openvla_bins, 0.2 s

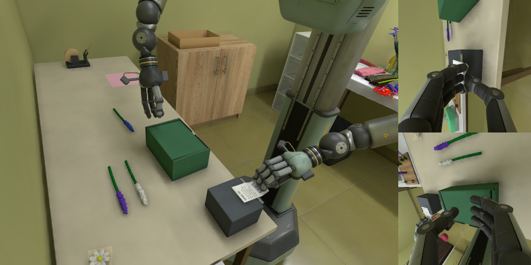R -142 -67 807, 14 98 17, -45 -9 89, 22, tips 0 -21 145, 23 19 146, 0 19 147, -23 19 146. L 185 147 705, -88 47 2, 36 65 67, 0, tips 0 7 144, 23 -4 146, 0 -8 147, -23 -6 146. Base. Camera 602, 10 -80 -59

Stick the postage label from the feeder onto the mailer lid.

128 128 128 128 128 128 45 128 128 128 128 128 128 128 128 128 128 128 128 153 111 132 128 128 128 1 128 128 128 128 128 128 128 128 128 128 128 128 128 128 128
